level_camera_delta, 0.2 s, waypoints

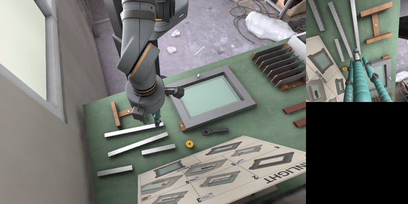R -51 552 252, 0 100 0, -70 0 71, 36. Base. Camera 661, -7 86 50, 100 9 0

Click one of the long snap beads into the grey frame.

R501500500500500500500 B484466520
